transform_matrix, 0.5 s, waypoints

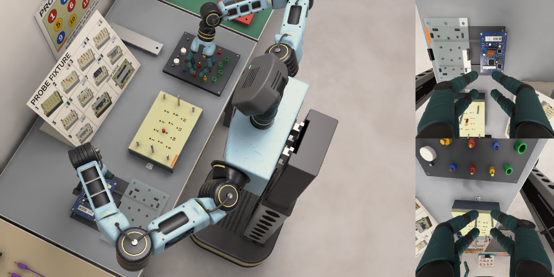R 348 -224 132, -4 50 -86, -100 -9 0, 19, tips 18 -18 131, 19 17 131, -19 17 131, -19 -17 131. L 461 299 179, 0 0 -100, 100 -2 0, 22, tips 19 19 131, 19 -19 131, -19 -19 131, -19 19 131. Base. Camera 11 568 1672, 12 -34 -93, -91 -42 4
right matrix: 0.080 -0.996 -0.043 0.348 -0.859 -0.090 0.503 -0.224 -0.505 -0.004 -0.863 0.132; gripper: 0.019; thumb: 0.018 -0.018 0.131; index: 0.019 0.017 0.131; middle: -0.019 0.017 0.131; ring: -0.019 -0.017 0.131
left matrix: 0.016 1.000 0.000 0.461 1.000 -0.016 0.000 0.299 0.000 0.000 -1.000 0.179; gripper: 0.022; thumb: 0.019 0.019 0.131; index: 0.019 -0.019 0.131; middle: -0.019 -0.019 0.131; ring: -0.019 0.019 0.131
base: 0.000 0.000 0.000

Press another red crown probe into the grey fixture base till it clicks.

right matrix: 0.004 -1.000 0.001 0.335 -0.867 -0.003 0.498 -0.366 -0.498 -0.003 -0.867 0.068; gripper: 0.018; thumb: 0.018 -0.017 0.131
left matrix: 0.016 1.000 0.000 0.461 1.000 -0.016 0.001 0.299 0.001 0.000 -1.000 0.179; thumb: 0.019 0.019 0.132
